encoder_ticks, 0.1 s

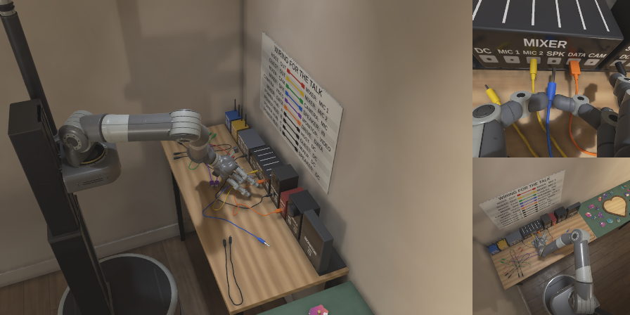R joints 32 77 40 112 39 -65 51, 696 11 45, 73 -12 -68, -8 -99 9, 6, tips 0 -16 159, 30 94 176, 0 13 159, -30 95 176. Torso joints 918. Base. Camera 155 -1349 1382, 26 72 -64, 94 -35 -1
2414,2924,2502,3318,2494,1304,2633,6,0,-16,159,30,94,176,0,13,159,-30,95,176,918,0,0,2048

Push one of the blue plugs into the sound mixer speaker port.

2415,2927,2501,3318,2489,1297,2638,0,0,-6,151,30,89,178,0,3,155,-30,90,178,918,0,0,2048
